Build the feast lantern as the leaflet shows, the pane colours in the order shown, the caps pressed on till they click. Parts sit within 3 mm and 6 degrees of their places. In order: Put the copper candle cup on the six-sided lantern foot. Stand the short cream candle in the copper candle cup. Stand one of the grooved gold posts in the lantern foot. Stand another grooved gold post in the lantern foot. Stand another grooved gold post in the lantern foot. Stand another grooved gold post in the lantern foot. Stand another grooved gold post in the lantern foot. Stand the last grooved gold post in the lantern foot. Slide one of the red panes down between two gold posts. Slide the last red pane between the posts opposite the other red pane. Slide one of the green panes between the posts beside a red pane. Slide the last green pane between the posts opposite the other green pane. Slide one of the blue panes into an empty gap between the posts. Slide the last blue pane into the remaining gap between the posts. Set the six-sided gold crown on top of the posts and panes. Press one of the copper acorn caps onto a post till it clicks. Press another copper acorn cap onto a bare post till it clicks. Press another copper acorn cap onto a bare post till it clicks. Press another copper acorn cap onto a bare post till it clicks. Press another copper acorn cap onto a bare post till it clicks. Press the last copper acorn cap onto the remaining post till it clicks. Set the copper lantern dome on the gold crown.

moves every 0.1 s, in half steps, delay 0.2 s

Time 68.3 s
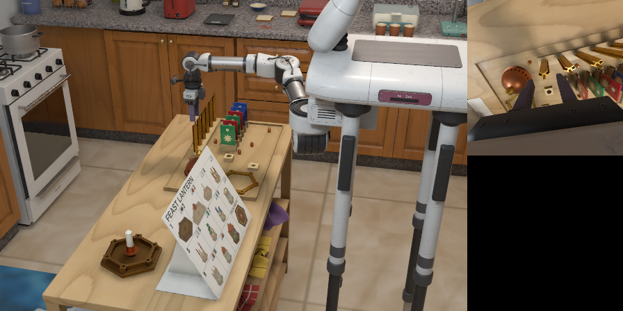C530 R456753772500600500524500597044e544697749

R499552498
R501548497
R500536500
R500520500
hold
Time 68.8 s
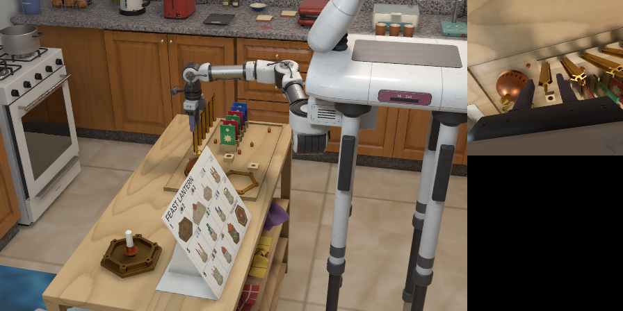C530 R456764771500600500525500597044e545701750

hold
R500498500501500502460
R500500500500500500460
R500500500500500500460
R500500500500500500463
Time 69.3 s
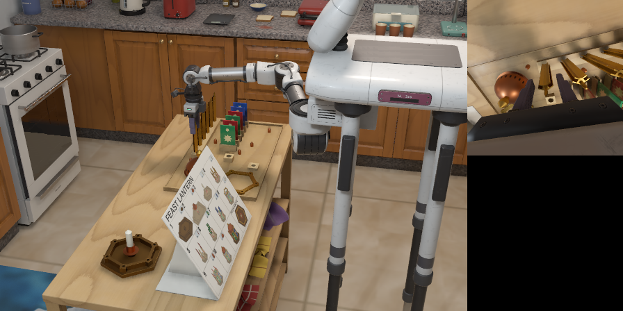C530 R456766771499600501525500597044e545703751

hold
hold
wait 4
R500484500
R500466500
R499440498
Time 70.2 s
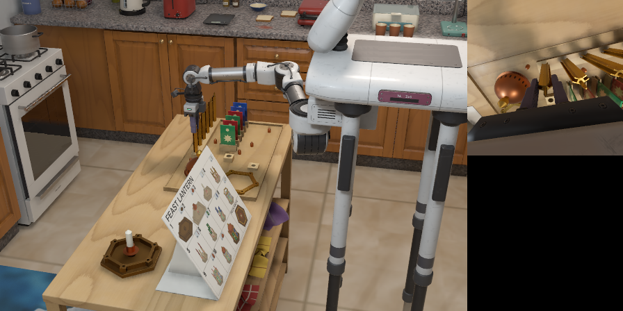C530 R456766771500600501525500597026e545703751

R497424493500496500500
R488426475500482500500
R478442453500468500500
R468460431502454499500
R461472421500446500500
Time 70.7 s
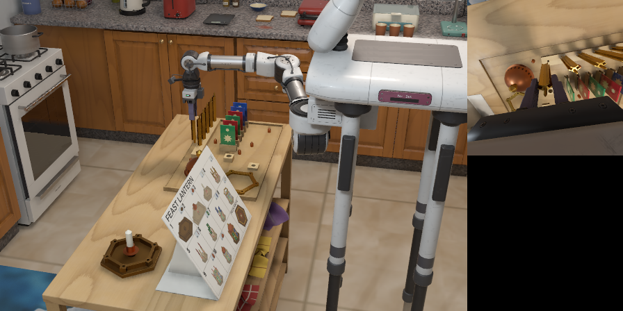C530 R455749768499600501516500599026e544695749

R461482415499444498500
R460490413500442500500
R458496413500442500500
R458498413500442500500
R460500413500442500500
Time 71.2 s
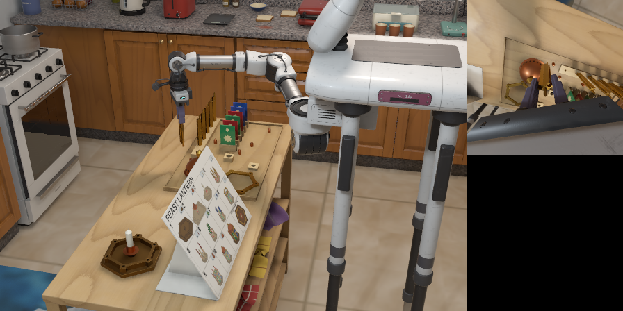C530 R444743746499600501466499594026e536692746

R460500413500442500500
R461500415500442500500
R460500413498442501500
R460500413498442501500
R460500413500442500500
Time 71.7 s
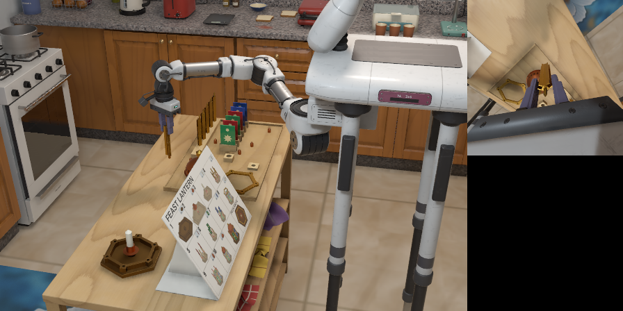C530 R433743722499600501422499562026e523693743

R462502412500442500500
R464502411500442500500
R466500410500442500500
R467500410500442500500
R467500410500442500500
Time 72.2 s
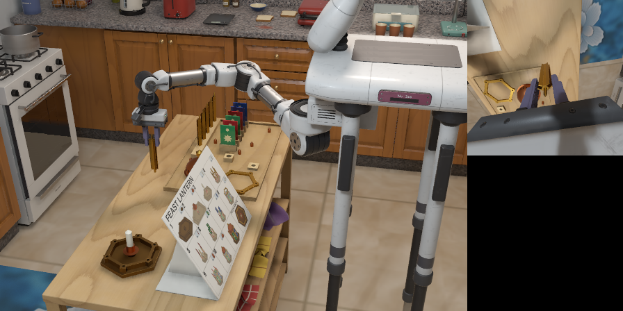C530 R422744698499600501401499512026e507696735

R469500409500442500500
R470500411500442500500
R472502410498442501500
R474502409498442501500
R475500407501442502500
